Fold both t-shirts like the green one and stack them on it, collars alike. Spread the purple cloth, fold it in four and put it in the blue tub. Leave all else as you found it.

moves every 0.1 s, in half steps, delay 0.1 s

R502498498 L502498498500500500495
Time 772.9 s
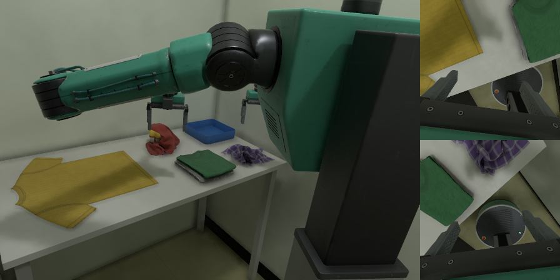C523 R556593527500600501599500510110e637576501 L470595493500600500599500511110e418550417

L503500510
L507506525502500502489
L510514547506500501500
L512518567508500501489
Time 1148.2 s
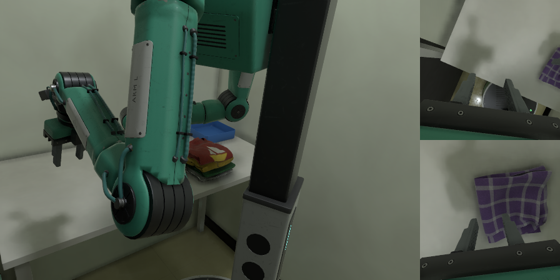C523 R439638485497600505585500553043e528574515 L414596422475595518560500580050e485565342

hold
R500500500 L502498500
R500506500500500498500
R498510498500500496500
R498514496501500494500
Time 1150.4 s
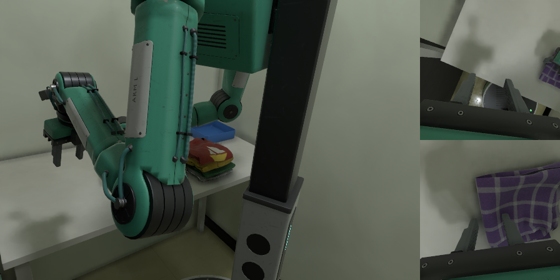C523 R437647484505600505584493553043e521574511 L414596422475595518560500580050e485565342

R502506502
R502504502
R502504500
R502504500
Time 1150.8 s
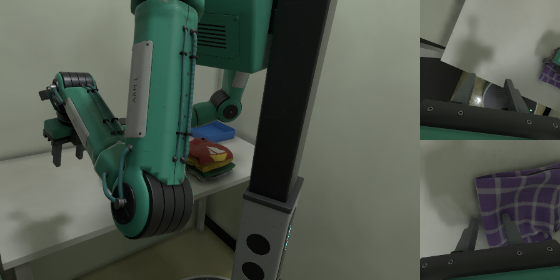C523 R437649484505600505584493553043e521574510 L414596422475595518560500580050e485565342

R502506502
R502504502500500500494
R506502503
R506502503500500500491
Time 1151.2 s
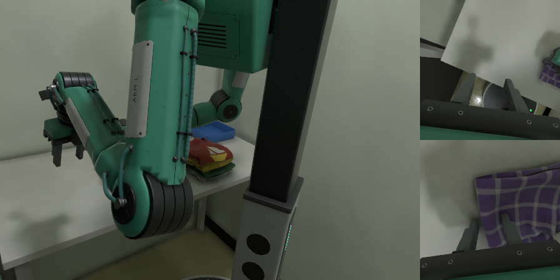C523 R437650484505600505584493553037e521574510 L414596422475595518560500580050e485565342

R509500505
R509500505502500500493
R509502505
R508502503500500500494
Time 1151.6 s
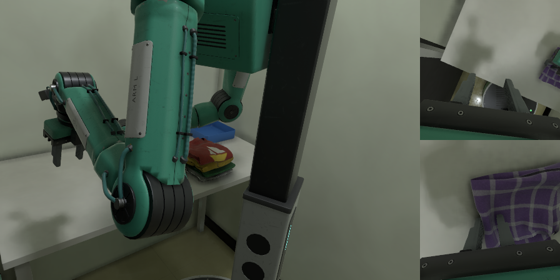C523 R438650484505600505584493553025e522574511 L414596422475595518560500580050e485565342

R511504505
R509504505500500500494
R509504505
R511504507500500500493
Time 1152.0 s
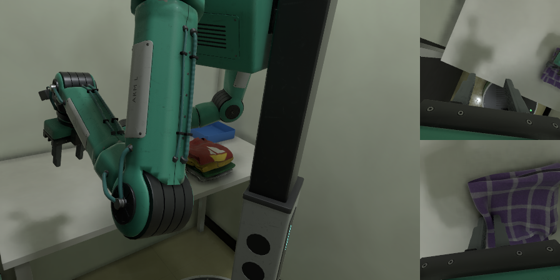C523 R439650485505600505584493553014e523574511 L414596422475595518560500580050e485565342

R513504508500500500493
R513504506500500500494
R509504505500500498494
R504504503500500498495
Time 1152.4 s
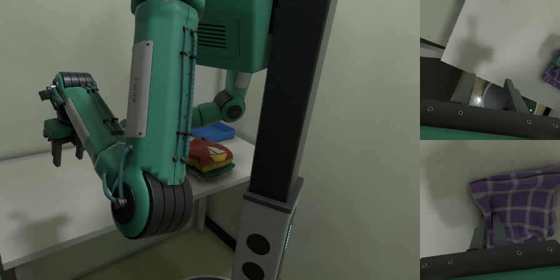C523 R441650486505600505584493553011e525574512 L414596422475595518560500580050e485565342

hold
R504504501
hold
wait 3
R504488503500500502500
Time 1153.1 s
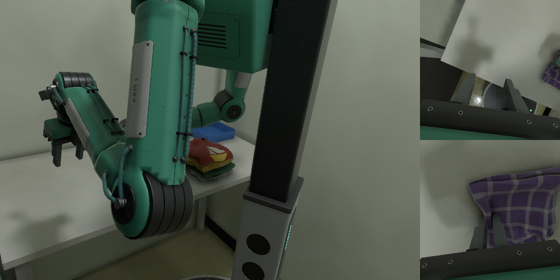C523 R441650486505600505584493553011e525574512 L414596422475595518560500580050e485565342

R507474507
R507458509499500504500
R508446513499498504500
R508438517498498502500
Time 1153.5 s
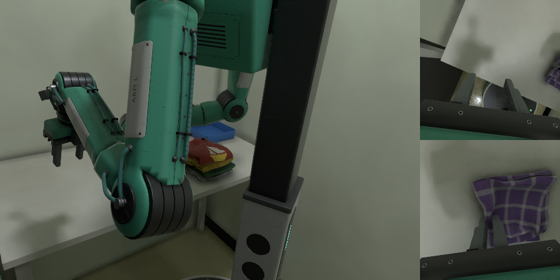C523 R442642488503600505584495554011e529574515 L414596422475595518560500580050e485565342

R506434519498498502500
R501434526499498504500
R496436533499498504500e502494534
R491438539499498504500
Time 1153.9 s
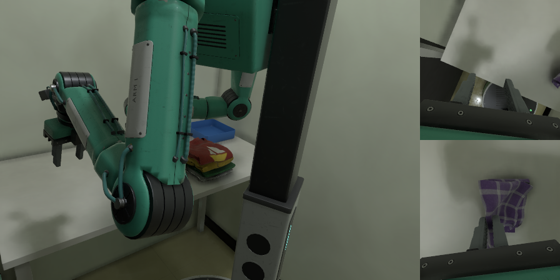C523 R442629493500600503583498555011e531574518 L414596422475595518560500580050e485565342

R486440546500496504500
R484448550500496502500
R484456552500496502500
R487466556
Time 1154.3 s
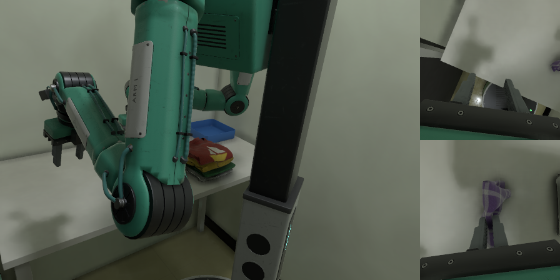C523 R439616504498600503582500558011e529571528 L414596422475595518560500580050e485566342

R487472560502498502500
R488478566502496502500
R488480570
R491480576502498502500
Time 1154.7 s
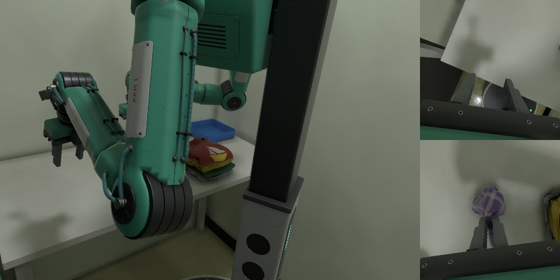C523 R436612516497600504581500559011e528569533 L414596422475595518560500580050e485566342

R493482575502496502500
R495484577502496502500
R499486575
R507490570502498502500e509478541
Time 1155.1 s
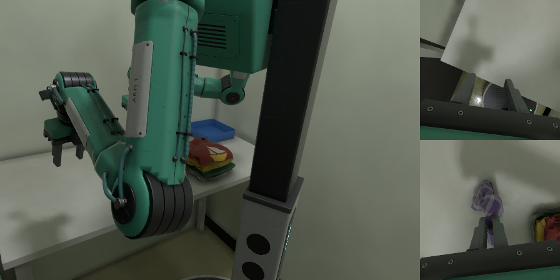C523 R434608533496600505579500561011e528566542 L414596423475595518560500580050e485565342

R510492567
R518492562
R523494556
R529496555
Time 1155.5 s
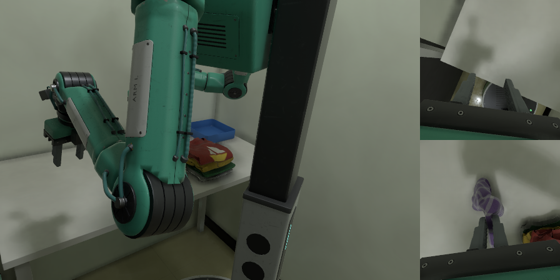C523 R437607547495600506579500562011e531561550 L414596423475595518560500580050e485565342

R531496555
R533496556
R537496558
R541496557
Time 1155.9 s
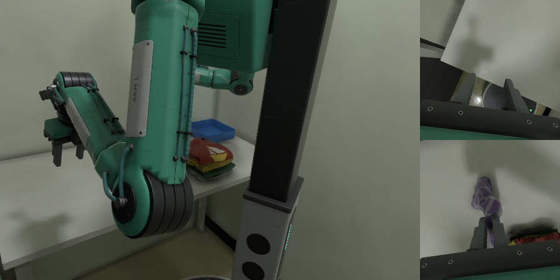C523 R444606561495600506579500562011e540557557 L414596423475595518560500580050e485565342

R545496557
R549498556
R551496556
R553498552
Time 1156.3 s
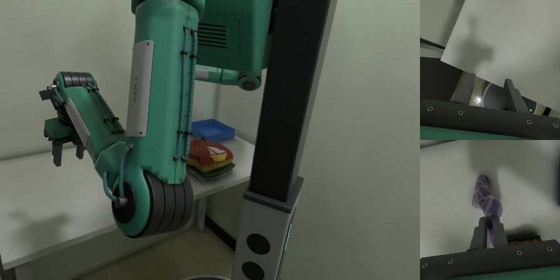C523 R453606572495600506579500562011e547554561 L414596423475595518560500580050e485565342

R550498546
R543498535
R533498524
R518498512
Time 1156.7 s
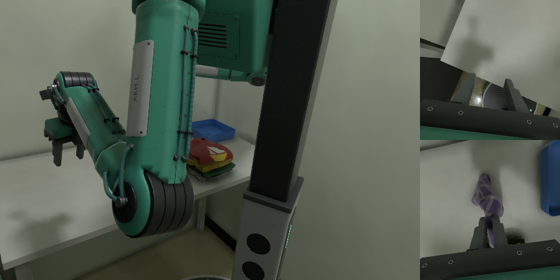C523 R463606582495600506579501562011e558548565 L414596423475595518560500580050e485565342

R506498503
hold
hold
hold
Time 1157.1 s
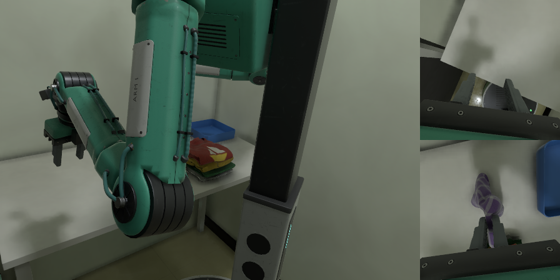C523 R464606583495600506579500562011e559548565 L414596423475595518560500580050e485565342

hold
R501498496
hold
R501498496
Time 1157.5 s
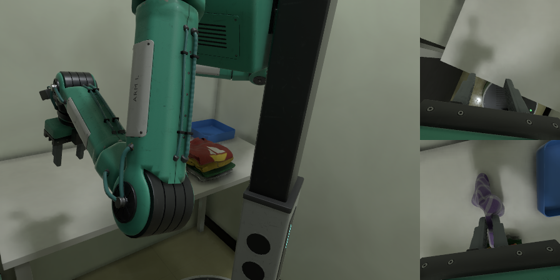C523 R464606582495600506579500562011e559548565 L414596423475595518560500580050e485565342

hold
hold
hold
hold
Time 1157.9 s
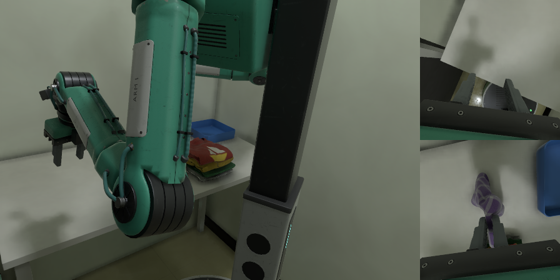C523 R464606582495600506579500562011e559548565 L414596423475595518560500580050e485565342

R495496489
R487494477
R480492466500498498500
R473494457
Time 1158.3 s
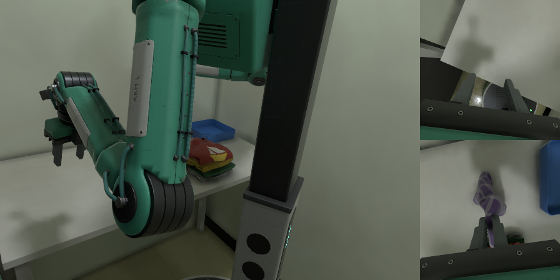C523 R462605579495600506579500562011e558549564 L414596423475595518560500580050e485565342

R470494451
R469494447498500500500
R471496445
R471496445
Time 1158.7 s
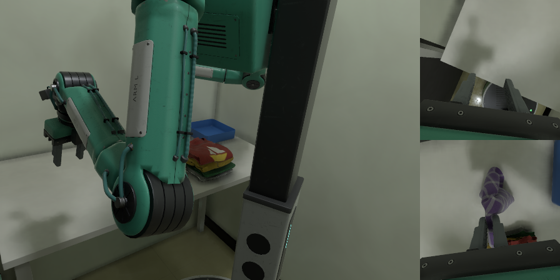C523 R454605568496600505578500562011e550554560 L414596423475595518560500580050e485565342

R471498445500500498500
R473498445
R473498447
R475500445
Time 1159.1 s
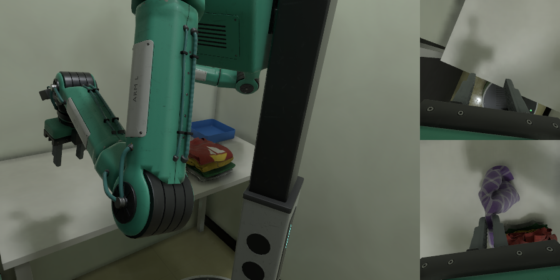C523 R448604556497600504578500562011e543558556 L414596423475595518560500580050e485565342

R479502442500500498500
R481504442
R479508442500500498500e467514478
R481510442501500496500
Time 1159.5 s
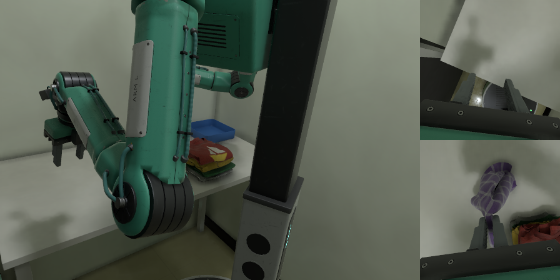C523 R443606544498600504578498562011e537561551 L414596423475595518560500580050e485565342

R483512442501500496500
R483512444502500498500
R483512446502500498500
R483514448501500496500
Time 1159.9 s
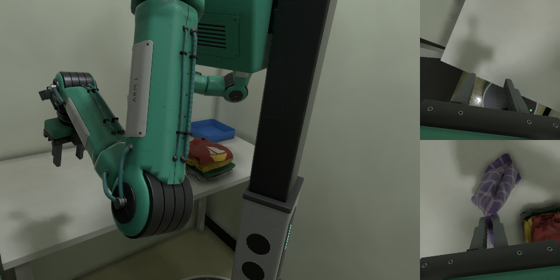C523 R439608533501600506578496562011e532564546 L414596423475595518560500580050e485565342

R484522452501500496500
R484528454503500494500
R486532455503500494500
R486536455503500494500
